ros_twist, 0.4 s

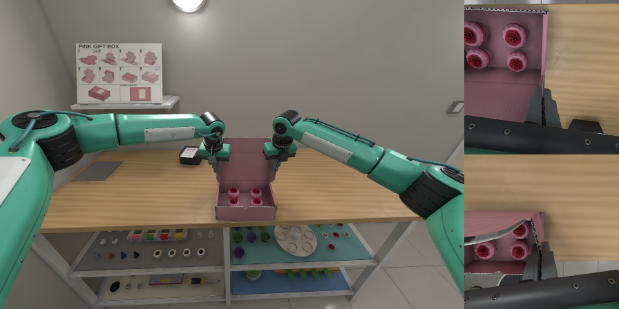R 724 -135 190, 20 4 -98, 23 -97 1, 2. L 709 96 186, 23 -1 -97, 9 100 1, 2. Base. Head 3 30. Camera 147 5 584, 86 5 -50, 5 -100 0

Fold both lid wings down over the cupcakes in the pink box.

right_twist: {linear: {x: -0.056, y: 0.028, z: -0.037}, angular: {x: 0.16, y: -0.53, z: -0.64}}
right_gripper: {position: 0.000}
left_twist: {linear: {x: -0.051, y: -0.036, z: -0.038}, angular: {x: -0.06, y: -0.55, z: 0.63}}
left_gripper: {position: 0.000}
cmd_vel: {linear: {x: 0.000, y: 0.000}, angular: {z: 0.000}}
head: {pan: 0.00, tilt: 0.00}
